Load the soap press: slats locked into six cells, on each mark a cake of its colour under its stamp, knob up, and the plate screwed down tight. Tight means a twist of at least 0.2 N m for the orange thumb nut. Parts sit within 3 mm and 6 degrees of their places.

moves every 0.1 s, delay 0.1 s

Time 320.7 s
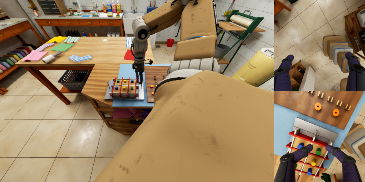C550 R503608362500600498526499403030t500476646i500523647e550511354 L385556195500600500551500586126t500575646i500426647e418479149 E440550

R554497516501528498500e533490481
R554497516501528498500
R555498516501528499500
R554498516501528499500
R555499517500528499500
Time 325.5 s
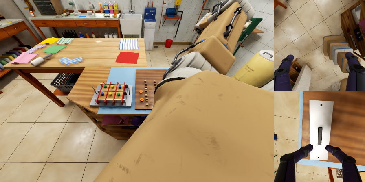C550 R598607393500600500400500491030t500476646i500523647e574518343 L384556195500600500551500586126t500575646i500426647e417480149 E440550

R500511497
R499521497
R499528497
R499531497
R500529498
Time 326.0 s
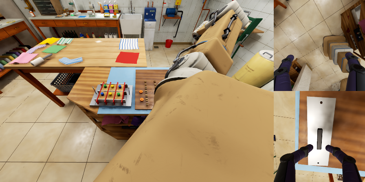C550 R597617393500600499400500491030t500476646i500523647e575523344 L384556195500600500551500586126t500575646i500426647e417479149 E440550

R500527498
R500525498501501500500
R500518498
R500512499
R500505499
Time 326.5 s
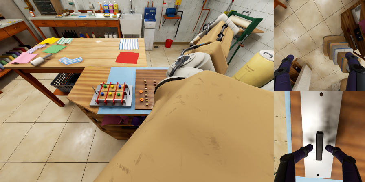C550 R597630392500600500400500492030t500476646i500523647e574531345 L384556195500600500551500586126t500575646i500426647e417479149 E440550

hold
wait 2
Rt500504500i500495500
hold
Rt500504500i500495500
Rt500504500i500495500
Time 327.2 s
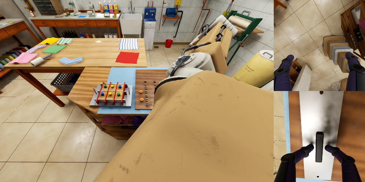C550 R597631393500600500400500492025t500479646i500520647e574532346 L384556195500600500551500586126t500575646i500426647e417479149 E440550

Rt500504500i500495500
Rt500504500i500495500
Rt500504500i500495500
Rt500503499i500494498
Rt500511495i500481491
Rt500520490i500470483
Rt500522489i500467481
